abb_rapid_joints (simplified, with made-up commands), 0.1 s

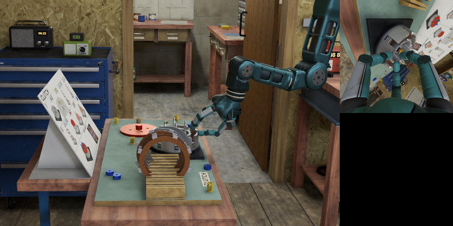R joints -24 5 101 -5 -97 39, 508 103 109, 74 -19 -64, 61 -21 76, 19, tips 0 -20 152, 15 9 152, -14 8 152. Torso joints 836. Base. Camera 582 1654 597, 1 -96 -27, -100 -2 2
MoveAbsJ [-23.7,5.4,100.6,-4.7,-97.0,39.0], v10, fine, tool0;
g_MoveTo 19.3;
Set_thumb [0.0,-20.2,151.8];
Set_index [15.0,8.7,152.1];
Set_middle [-14.1,8.1,151.5];
Set_torso [835.9];
Set_base [0.0,0.0,0.0];

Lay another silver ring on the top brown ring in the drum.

MoveAbsJ [-23.1,9.3,95.4,-2.8,-100.7,42.1], v300, fine, tool0;
g_MoveTo 28.0;
Set_thumb [0.0,-24.4,152.9];
Set_index [20.6,11.7,153.0];
Set_middle [-20.7,11.7,152.5];
